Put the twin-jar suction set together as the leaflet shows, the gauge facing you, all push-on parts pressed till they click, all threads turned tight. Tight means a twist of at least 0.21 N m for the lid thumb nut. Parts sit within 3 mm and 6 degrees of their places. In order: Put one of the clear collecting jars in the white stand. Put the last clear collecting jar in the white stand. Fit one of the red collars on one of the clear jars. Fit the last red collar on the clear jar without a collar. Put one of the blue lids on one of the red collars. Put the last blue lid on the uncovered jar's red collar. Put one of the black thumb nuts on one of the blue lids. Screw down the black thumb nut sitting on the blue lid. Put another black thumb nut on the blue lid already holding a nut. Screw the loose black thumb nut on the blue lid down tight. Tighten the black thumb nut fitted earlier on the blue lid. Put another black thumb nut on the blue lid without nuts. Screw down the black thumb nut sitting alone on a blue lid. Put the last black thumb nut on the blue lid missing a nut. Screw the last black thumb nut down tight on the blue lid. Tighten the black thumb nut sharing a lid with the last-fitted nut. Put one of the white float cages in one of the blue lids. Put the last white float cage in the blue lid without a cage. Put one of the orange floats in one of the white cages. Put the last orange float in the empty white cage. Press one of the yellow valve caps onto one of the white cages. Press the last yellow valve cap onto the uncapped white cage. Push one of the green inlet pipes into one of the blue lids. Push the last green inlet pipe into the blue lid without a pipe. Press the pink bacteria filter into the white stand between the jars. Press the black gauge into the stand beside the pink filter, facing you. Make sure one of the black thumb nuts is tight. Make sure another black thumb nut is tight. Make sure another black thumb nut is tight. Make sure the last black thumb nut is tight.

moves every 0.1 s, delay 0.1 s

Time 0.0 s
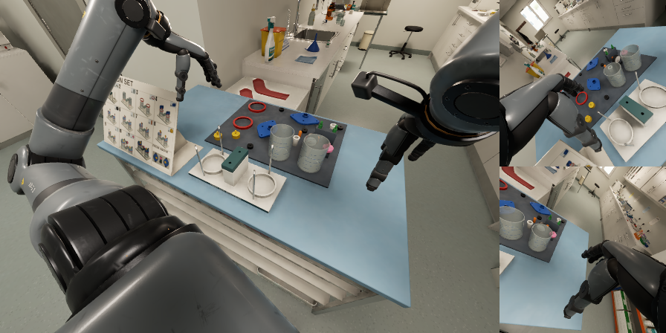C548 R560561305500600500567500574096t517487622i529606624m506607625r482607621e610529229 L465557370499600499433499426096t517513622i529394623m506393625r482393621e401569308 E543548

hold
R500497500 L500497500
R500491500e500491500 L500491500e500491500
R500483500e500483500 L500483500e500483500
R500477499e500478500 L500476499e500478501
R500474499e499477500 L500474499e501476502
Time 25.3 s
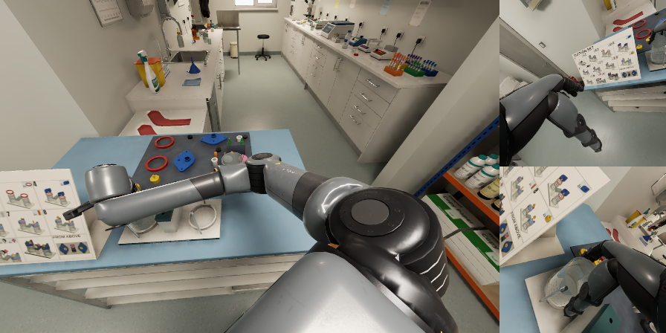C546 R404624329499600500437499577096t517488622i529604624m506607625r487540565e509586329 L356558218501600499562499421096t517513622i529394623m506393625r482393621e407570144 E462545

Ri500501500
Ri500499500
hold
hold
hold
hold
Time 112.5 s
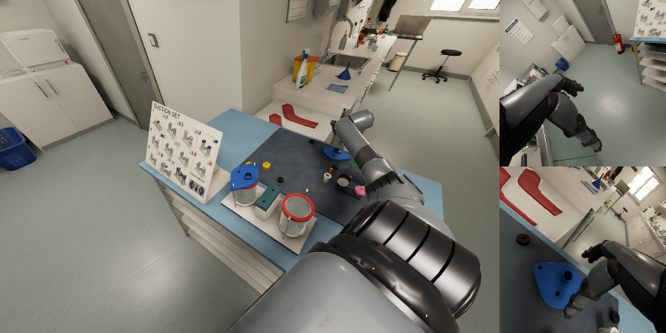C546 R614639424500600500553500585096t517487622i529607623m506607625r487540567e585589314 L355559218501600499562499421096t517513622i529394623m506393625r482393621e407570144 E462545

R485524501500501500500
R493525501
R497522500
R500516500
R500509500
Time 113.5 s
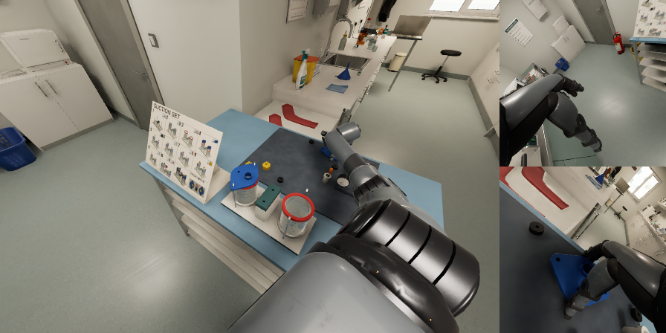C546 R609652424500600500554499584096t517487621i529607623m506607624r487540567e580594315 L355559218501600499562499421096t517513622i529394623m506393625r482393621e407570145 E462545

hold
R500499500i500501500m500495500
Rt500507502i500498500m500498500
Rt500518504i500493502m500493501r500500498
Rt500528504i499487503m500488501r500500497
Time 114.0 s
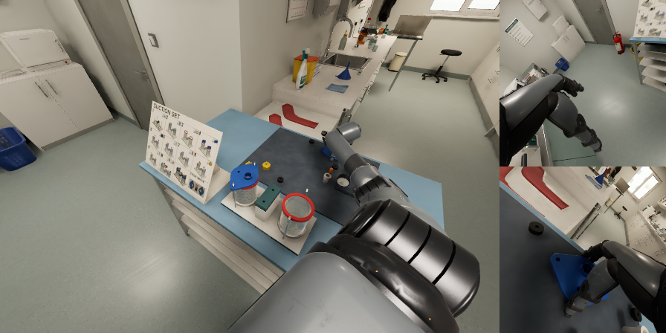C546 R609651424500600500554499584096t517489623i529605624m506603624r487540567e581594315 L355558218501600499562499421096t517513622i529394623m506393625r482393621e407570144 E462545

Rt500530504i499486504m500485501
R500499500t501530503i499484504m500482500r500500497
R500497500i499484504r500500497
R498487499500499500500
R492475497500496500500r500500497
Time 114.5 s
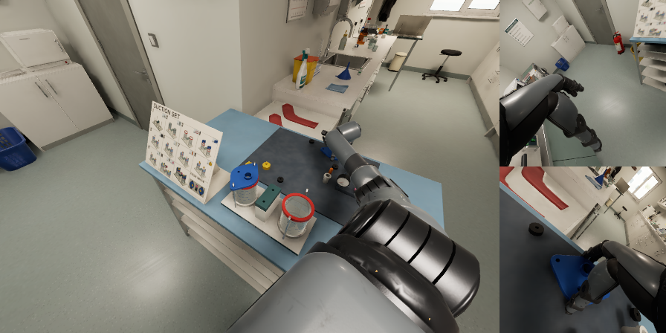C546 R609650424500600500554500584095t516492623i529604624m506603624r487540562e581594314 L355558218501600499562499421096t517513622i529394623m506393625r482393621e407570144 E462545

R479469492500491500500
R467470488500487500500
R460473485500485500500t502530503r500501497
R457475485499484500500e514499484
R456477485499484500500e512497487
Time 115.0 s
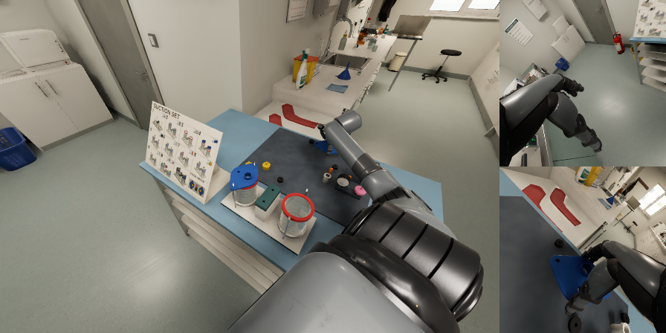C546 R593635419501600501536499593095t516492623i529604624m506603624r487541558e588594306 L355558218501600499562499421096t517513622i529394623m506393625r482393621e407570144 E462545

R456478485499485501500
R455478484499485501500t503530503r500502499
R455478484499484501500
R455479484500484501500
R455480484500484500500
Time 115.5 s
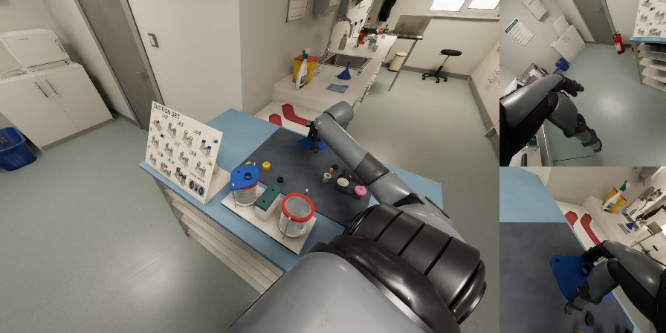C546 R569623410500600501507499600095t517492623i529604624m506603624r486543556e593593301 L355558218501600499562499421096t517513622i529394623m506393625r482393621e407570144 E462545

R454480484499484500500
R454480484499484501500
R455480485499485501500e500493507
R458482486500486500500
R467486488500489500500
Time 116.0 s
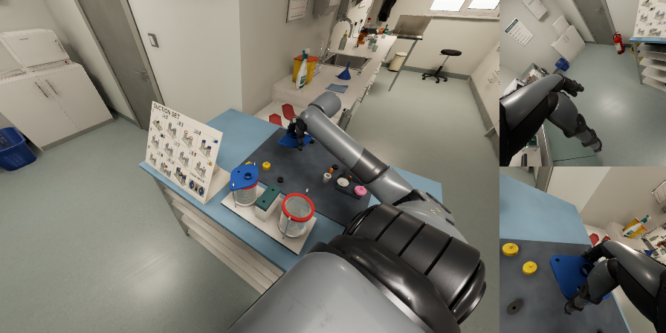C546 R545613402501600501479499598095t517492623i529604624m506603624r486543556e593592302 L355559218501600499562499421096t517513622i529394623m506393625r482393621e407570144 E462545

R476490491499492501500
R488494496499495501500
R496498499
hold
hold
hold
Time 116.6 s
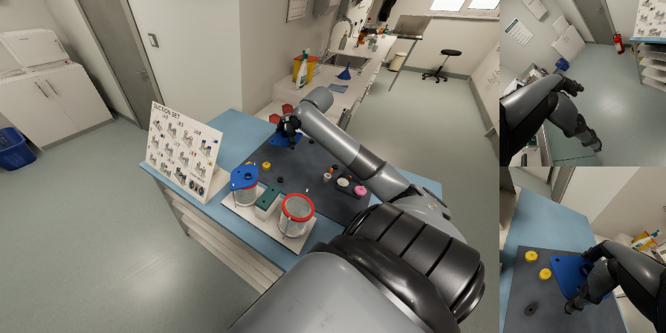C546 R536609398500600500468500595095t517492623i529604624m506603624r486543556e592590305 L355559218501600499562499421096t517513622i529394623m506393625r482393621e407570144 E462545

R500499500
R499499500
R499499501
Rt501529503
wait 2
R499499500 L500500499 B497500497
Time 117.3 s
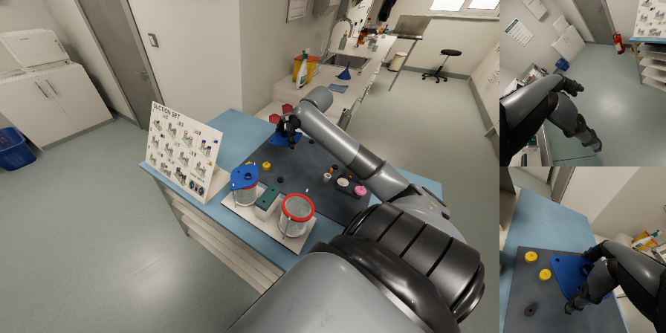C546 R536609399500600500468500595095t517492623i529604624m506603624r486543556e592590305 L355559218501600499562499421096t517513622i529394623m506393625r482393621e407570144 E462545

B488500491
B475500483
B462501474
R505497495 B452502467
B444502462
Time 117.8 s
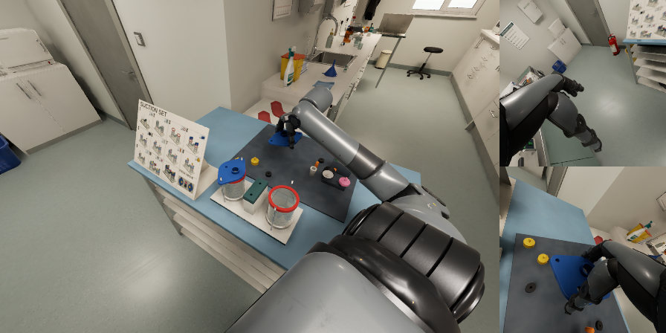C546 R536609398500600500469500595095t517492623i529604624m506603624r486543556e590590308 L356559218501600499562499421096t517513622i529394623m506393625r482393621e407570144 E462545

R502498497 L502499498 B439502462
R500499499501500500500 B438502461
L498501500 B439502459
B444502462
B451502468
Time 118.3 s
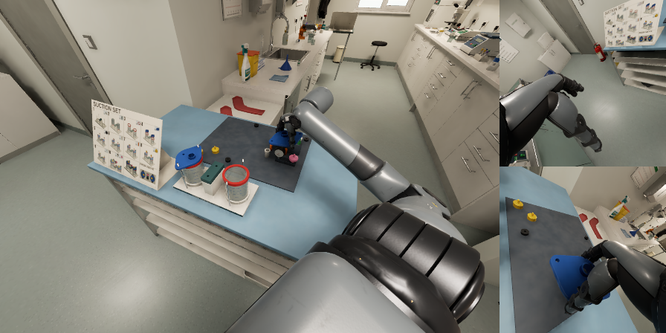C546 R536609399500600501469499595095t517492623i529604624m506603624r486543556e589590309 L355559218501600499562499421096t517513622i529394623m506393625r482393621e406570146 E462545

R498500501 B460501476
B473501485
R495500502 L496502501 B486500493
hold
hold
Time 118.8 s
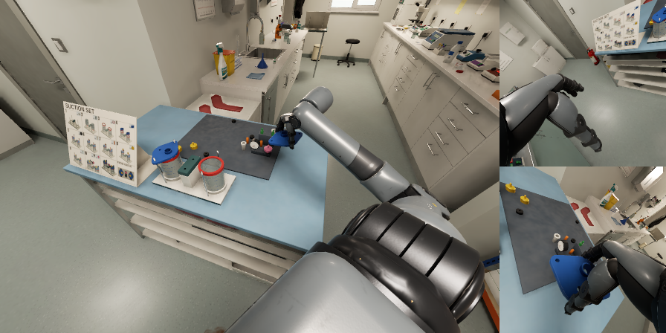C545 R536609399500600501468499595095t517492623i529604624m506603624r486543556e592590306 L355558218500600500562500422096t517513622i529394623m506393625r482393621e406570145 E462545

hold
hold
hold
hold
hold
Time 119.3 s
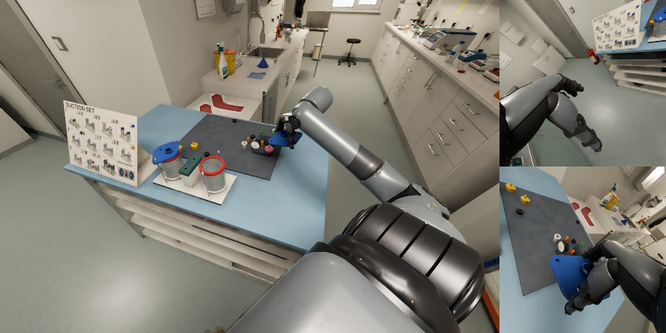C546 R536609399500600501469499595095t517492623i529604624m506603624r486543556e592590305 L355558218500600499562499421096t517513622i529394623m506393625r482393621e407570145 E462545

hold
hold
R498499499500499500500
R487497494500495500500
R473496490500491500500
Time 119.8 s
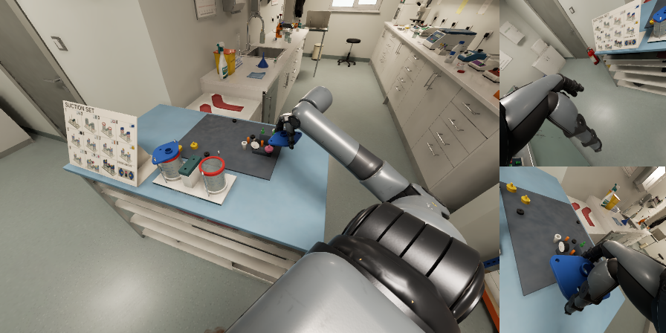C546 R535609398500600501467499594095t517492623i529604624m506603624r486543556e592590305 L355559218501600499562499421096t517513622i529394623m506393625r482393621e407570144 E462545

R461495486500487500500
R454494484500484500500
R452494483500483500500
R452494483500483500500
R452495483500483500500
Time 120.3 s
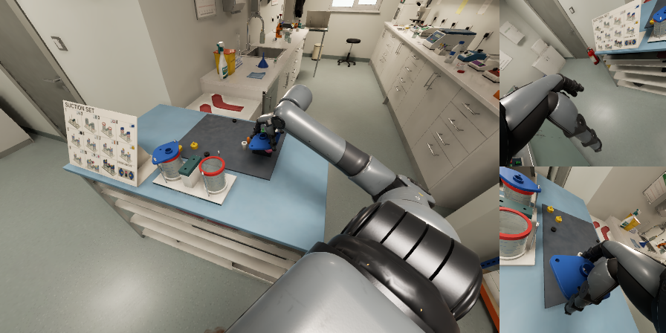C546 R512606390500600501443500582095t517492623i529604624m506603624r486543556e588589311 L355559218501600499562499421096t517513622i529394623m506393625r482393621e407570144 E462545

R452496482500483501500
R451496482500483501500
R451497483499483501500
R451498483499483500500
R452499483500483500500
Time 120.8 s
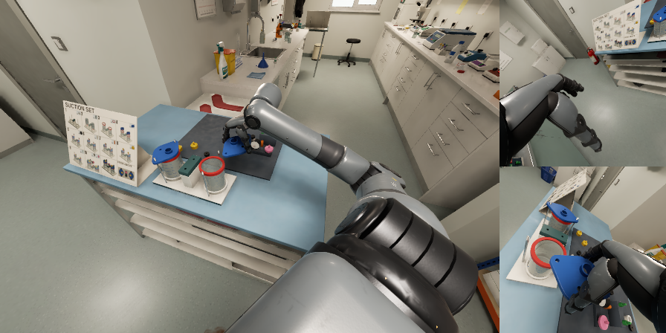C546 R486605381500600500420500560095t517492623i529604624m506603624r486543556e578588321 L355559218500600499562499421096t517513622i529394623m506393625r482393621e407570144 E462545

R453501483500484501500
R456504484500485501500t501528503i499485503m499482501
R468509489500488501500
R482512493500492501500
R493509497
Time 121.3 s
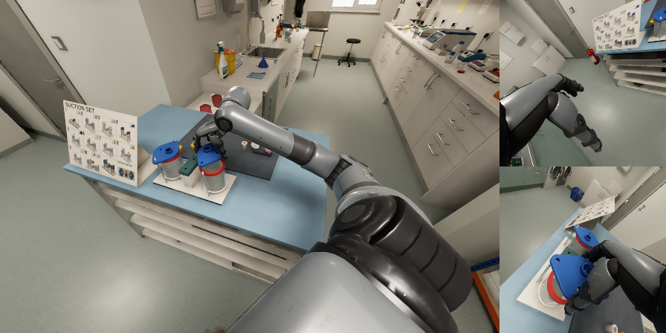C546 R464608373500600500407500536095t517491623i529602625m506602625r486543556e564589329 L355559218501600499562499421096t517513622i529394623m506393625r482393621e407570144 E462545

hold
R501499500500500500500
hold
R500500500
R500502500
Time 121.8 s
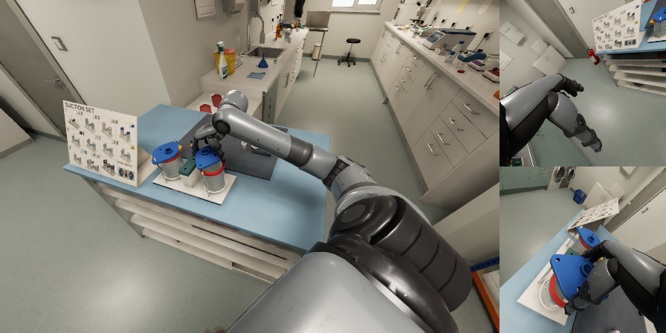C546 R463609373500600500406500534095t517491623i529602625m506602625r486543556e562590329 L355559218501600499562499421096t517513622i529394623m506393625r482393621e407570144 E462545

R501504500499500500500
R501505499
R501505499i500487503m499483500
R501505499500500499500
R500505500
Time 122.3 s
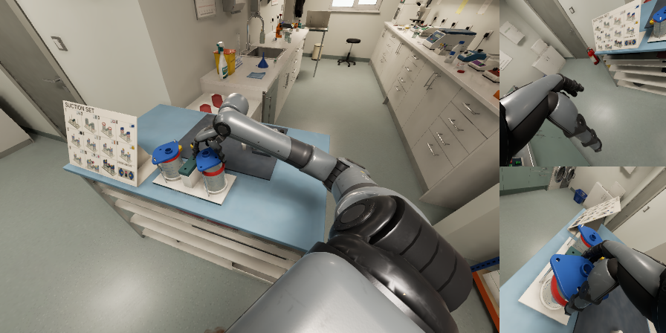C546 R463612372500600499406501534095t517491623i529603625m506602625r486543556e562590328 L355559218501600499562499421096t517513622i529394623m506393625r482393621e407570144 E462545

R500505500
R500505500
R500505499
R500505499
R500505500
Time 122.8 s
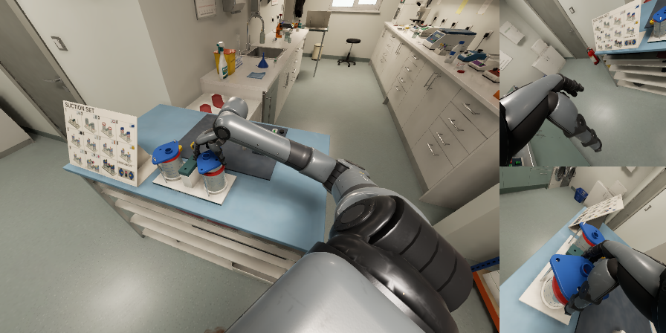C546 R463615372501600499406501534095t517491623i529603625m506602625r486543556e562591328 L355559218501600499562499421096t517513622i529394623m506393625r482393621e407570144 E462545

R501505500
R501504500
R500504500
R500505500
R500505500
